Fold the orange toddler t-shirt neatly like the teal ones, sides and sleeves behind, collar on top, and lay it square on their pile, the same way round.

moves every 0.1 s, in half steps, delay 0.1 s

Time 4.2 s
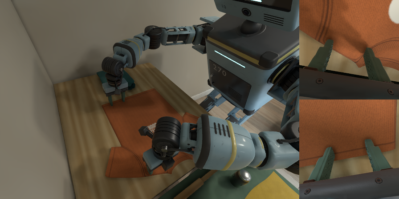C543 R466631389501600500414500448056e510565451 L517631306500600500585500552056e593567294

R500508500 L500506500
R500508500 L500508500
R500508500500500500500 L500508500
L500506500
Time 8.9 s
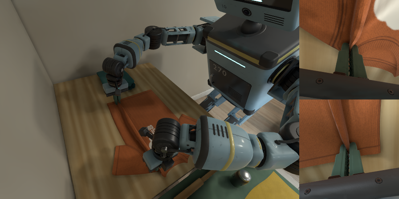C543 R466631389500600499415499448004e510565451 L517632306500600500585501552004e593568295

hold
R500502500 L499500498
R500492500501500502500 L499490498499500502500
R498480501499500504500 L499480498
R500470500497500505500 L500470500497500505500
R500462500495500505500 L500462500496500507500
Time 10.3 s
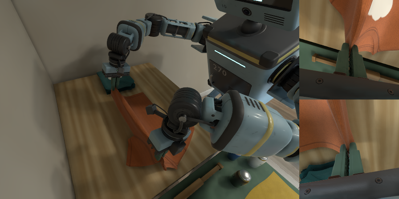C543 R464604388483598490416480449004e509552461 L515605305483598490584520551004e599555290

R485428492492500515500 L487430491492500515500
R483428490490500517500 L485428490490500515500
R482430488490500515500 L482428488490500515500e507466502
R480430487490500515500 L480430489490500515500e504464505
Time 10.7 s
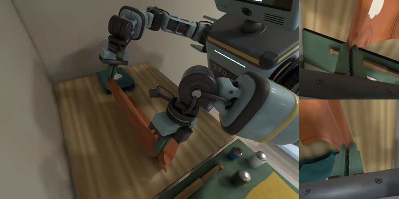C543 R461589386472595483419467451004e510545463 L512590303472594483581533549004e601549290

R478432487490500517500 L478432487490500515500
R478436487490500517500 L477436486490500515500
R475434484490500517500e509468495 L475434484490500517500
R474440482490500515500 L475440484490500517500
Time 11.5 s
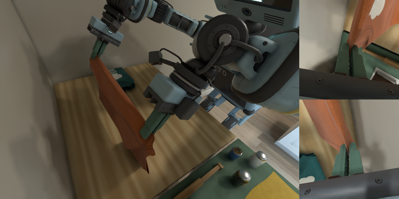C543 R451562380451582470430443457004e513535462 L501563296451582471570557543004e600539293

R474464482492500515500 L475464484492500515500
R475470484492500515500 L475470484493500512500e496488507
R475472484491500513500 L477472484493500512500e496486507
R477478486493500510500 L477476486493500512500
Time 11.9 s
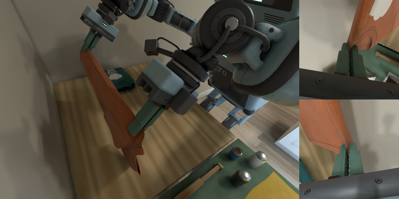C543 R445554376443575466436434461004e514533459 L496555293443575466564566539004e599537294

R480482487494500510500 L480482487493500510500
R480484489494500510500 L480484489493500510500
R483488490494500510500 L482488488494500510500
R485492490494500510500 L485492490496500507500
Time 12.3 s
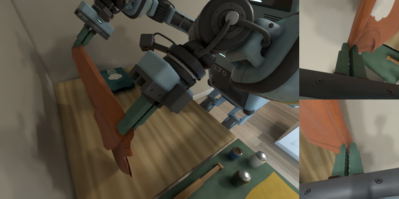C543 R440550374438569463441428464004e514533456 L491551290438569462559573535004e598536296

R487494491496500507500 L488494493496500507500
R490494493497500505500 L490496494
R493496496497500503500 L492496494497500505500
R495498497 L495496497499500502500
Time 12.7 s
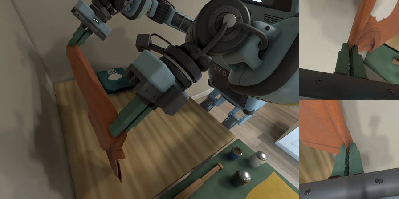C543 R438549372435565461444424466004e514534455 L488550289435565461556576534004e597536296

hold
hold
hold
hold
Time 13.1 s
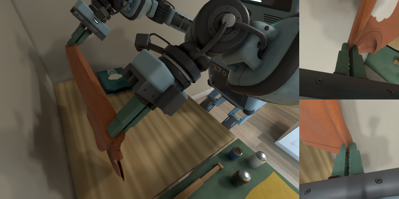C543 R438549372435565460445424467004e514534455 L488549288435565461555576533004e597536296

hold
hold
hold
hold
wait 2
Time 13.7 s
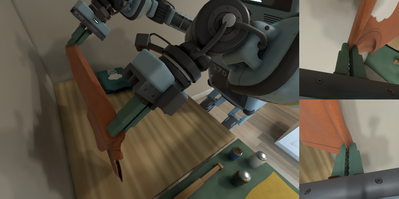C543 R438549372435565460445424467004e514534455 L488549288435565461555576533004e597536296

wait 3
Re502490501
Re507480502
Re511472501
Re512470499
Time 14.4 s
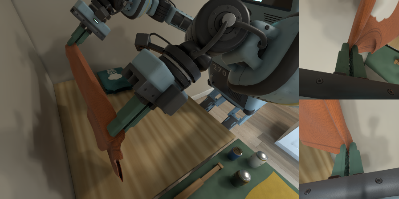C543 R437549372435565460444424467004e515532455 L488549288435565461555576533004e597536296

Re514470498 L500500500
R501500502e513470496
Re513472494
Re514472492
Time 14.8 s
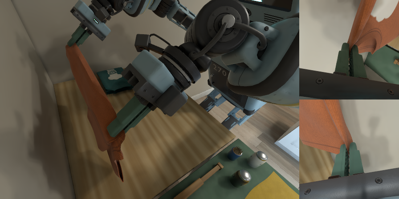C543 R438549372435565460445424467004e518525454 L488550288435565461555576533004e597536296

Re514476492
Re512480492
R498500501
hold
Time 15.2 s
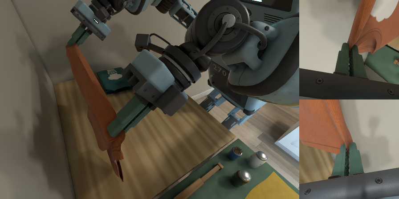C543 R438549372435565460445424467004e521520453 L488549288435565461555576533004e597536296

hold
hold
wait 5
R507500504501500502500 L507500504500498500500
R515502508502500501500 L513504509
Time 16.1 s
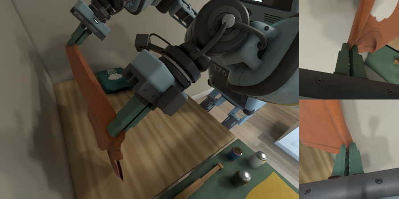C543 R437549372435565460445424467004e521520453 L488550288435565461555576533004e597536296

R517506510502502499500e499496519 L517508510501500498500
R516514512501502498500e493502521 L518514512
R518518512501500496500e491506525 L518516512501500498500
R520518513503498495500e491508527 L520520513503500495500
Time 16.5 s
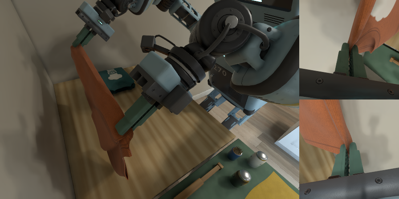C543 R441550374435566462444425466004e521519457 L492551291436566461556575534004e599536294

R523520514e489508526 L523520514503500495500
R523522514501500498500e489510528 L525522514503500497500
R525524516503500495500e487516527 L525524516503500495500
R527526515503500495500e489516528 L525526516503500495500
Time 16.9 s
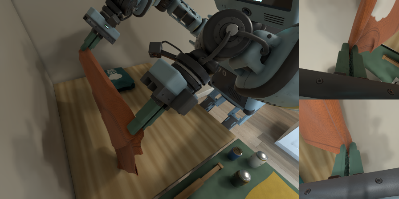C543 R446555377437568462442427464004e519520463 L496556294438568462558573536004e602538292

R528526517503500495500e493510527 L528526517503500495500
R530528519503500495500 L530528517503500495500
R530530519503500495500 L531530516503500495500
R531532521505500495500e494510524 L533532520505500495500
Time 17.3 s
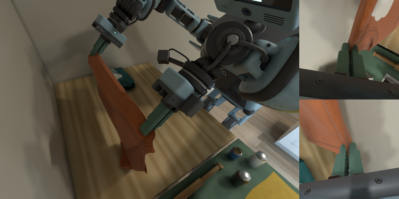C543 R452561380440571464439430463004e517523469 L502562297440571464561570537004e606539289

R533532520504500493500e491518525 L533534520504500493500
R533534520504500493500 L533534520504500493500
R533534522503500495500 L533534520504500493500
R536536523505500495500 L535536521504500493500
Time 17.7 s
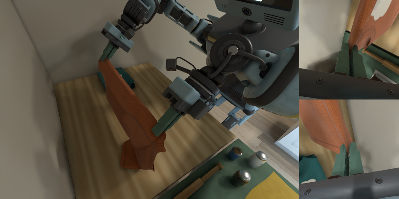C543 R459568385443575466436434461004e516525475 L510569302444575466564566539004e609541286

R536536523504500493500 L537536523504500493500
R536538523504500493500 L537538523504500493500
R536540523504500493500 L535540521504500493500e514506492
R535540521504500493500 L535540521504498493500
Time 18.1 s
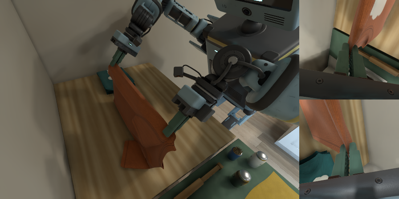C543 R467576389447579468433438459004e516527480 L518577307448579468568561541004e612544284

R537540523504500493500 L537538521504500493500
R537540523504500493500 L537540521504500493500
R536540523506500492500 L535542521504500493500
R535542521506500492500 L536542523504500493500
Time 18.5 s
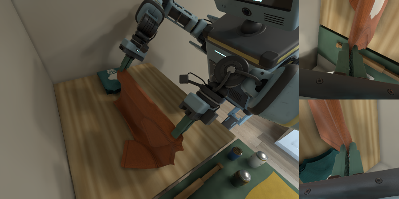C543 R475585394451582470430443457004e516529485 L526586311452583471570556543004e615547282

R535542521504500493500 L535542521504500493500
R535540521504500493500e494524516 L535540521504500493500
R535540521504500493500e494526514 L535540521504500493500
R533540522504500493500 L534540519504500493500
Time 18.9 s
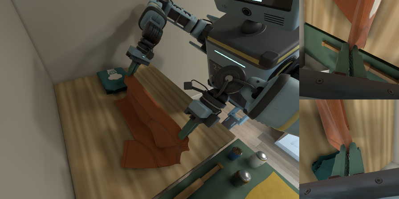C543 R483594399456586473427448455004e515532488 L533595316456586473573552545004e617550281

R533540522504500493500 L533540520504500493500
R533542522506500492500 L533540520504500493500e505508496
R530538519504500493500 L530538519504500493500
R530536519504500493500 L530536519504500493500
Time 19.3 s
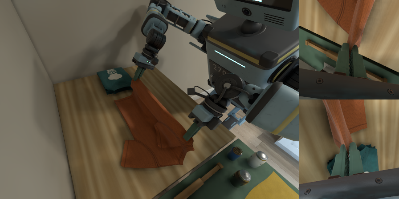C543 R490603404460589476424454453004e514536491 L541604321461589476576546546004e618553280

R530536519505502495500 L530538519504500493500
R528538519505500495500 L530538517504500493500
R526536518504500493500 L527536515505500495500
R525534516504500493500e499504502 L525532516505500495500
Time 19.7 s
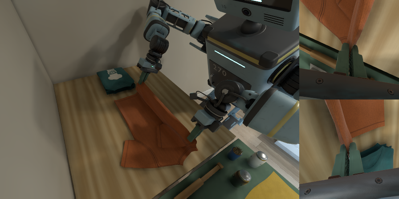C543 R497611407464591479423458452004e513540492 L547613324465591478578541547004e619556280

R525530514503500495500 L523532514503500495500
R525530514503500495500 L523532514503500495500
R522530513503500495500 L522528513503500495500
R520528513503500495500 L520526511503500495500
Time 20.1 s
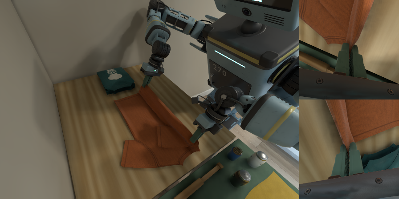C543 R502618411468593481421463452004e513542493 L553620328468593481579537548004e619560279

R518526512503500495500 L520526511503500495500
R518524512503500495500 L518524512503500495500
R517522510503500495500 L515522510503500495500
R515520508503500497500 L513520509e498504501
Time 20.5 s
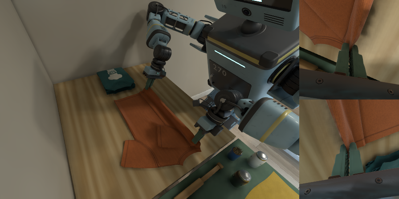C543 R506624413471594483420466451004e513545493 L557625330472594482580533549004e619563279

R513516509 L512518507501500498500
R510514507501500498500 L512514507
R505510505 L507508504501500498500
hold
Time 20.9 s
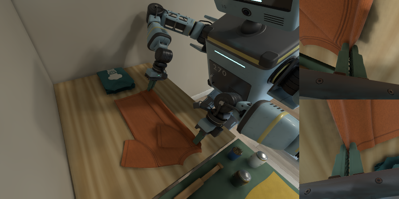C543 R509628415473595484419468450004e512547493 L560629332473595484581531549004e619564279

R500500500
L500500500
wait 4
R503498503500500500516 L502498501500500500516
R507496504500500500530 L507496504500500500530
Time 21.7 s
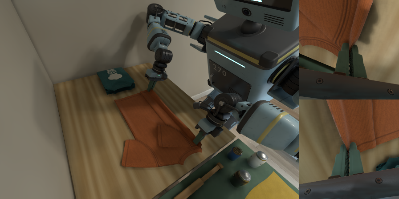C543 R509628415473595484419469450004e512547493 L560630332474595484581531549004e619564279

R510494506 L510494506
R510492506500500500521 L510492506500500500516
R513486509 L512486507
R515478510 L515478510
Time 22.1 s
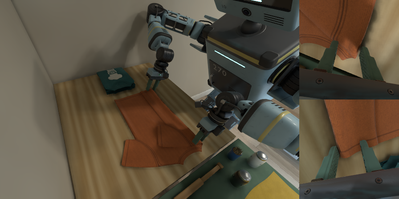C543 R511627416473595484419469450040e513546494 L562628333474595484581531549040e620564279

R515468510503500495500e508476508 L517470510503500495500
R513462509507500490500 L515462508506500490500
R505456505510500485500 L505456503508500485500
R498452499511500480500 L498452499511500480500
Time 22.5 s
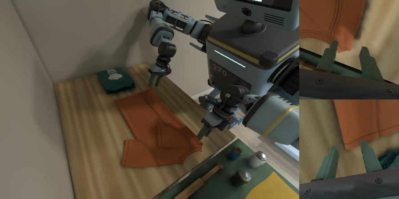C543 R514621418476596486418473450040e514542497 L565622335477596486582527550040e620561279

R490452494514500477500 L491450496514500477500
R485456490514502477500 L486456494514500477500
R484464486513500480500 L482464488513500480500e489482505
R484474488510500483500e497488474 L483474490510500485500e491484505
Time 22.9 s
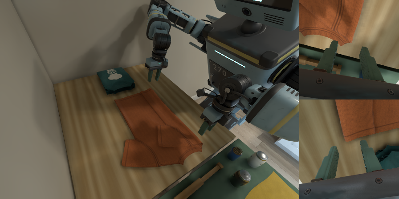C543 R513610417492600496415491448040e515537494 L563611334493600495585509552040e619556279

R490488493e498492486 L488486495
Re500494494 L495496497501500498500
hold
L502502499
